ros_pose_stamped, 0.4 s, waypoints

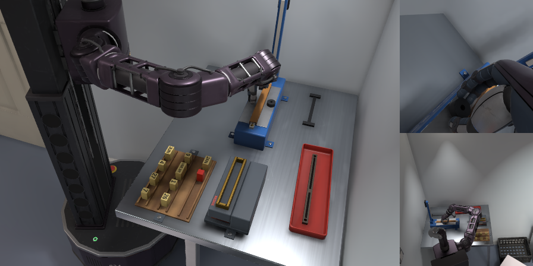R 503 -96 82, 0 1 -100, 9 100 1, 25, tips 13 20 104, 21 58 105, 5 58 105, -8 36 47, -18 35 43. Base. Camera 350 -996 778, 0 73 -68, 100 1 0
pose: {position: {x: 0.5027, y: -0.0957, z: 0.0824}, orientation: {x: -0.046, y: -0.999, z: -0.003, w: 0.001}}
gripper: {position: 0.0248}
thumb: {thumb_x: 0.0125, thumb_y: 0.0205, thumb_z: 0.1041}
index: {index_x: 0.0210, index_y: 0.0578, index_z: 0.1055}
middle: {middle_x: 0.0053, middle_y: 0.0581, middle_z: 0.1051}
ring: {ring_x: -0.0081, ring_y: 0.0359, ring_z: 0.0469}
little: {little_x: -0.0183, little_y: 0.0350, little_z: 0.0426}
base: {forward: 0.0000, left: 0.0000, turn_left: 0.000}

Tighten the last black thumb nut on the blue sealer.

pose: {position: {x: 0.5127, y: -0.0937, z: 0.0864}, orientation: {x: -0.015, y: -1.000, z: -0.001, w: 0.002}}
gripper: {position: 0.0331}
thumb: {thumb_x: 0.0125, thumb_y: 0.0163, thumb_z: 0.1042}
index: {index_x: 0.0205, index_y: 0.0629, index_z: 0.1052}
middle: {middle_x: 0.0052, middle_y: 0.0623, middle_z: 0.1053}
ring: {ring_x: -0.0081, ring_y: 0.0334, ring_z: 0.0509}
little: {little_x: -0.0174, little_y: 0.0334, little_z: 0.0487}
base: {forward: 0.0002, left: -0.0001, turn_left: -0.001}
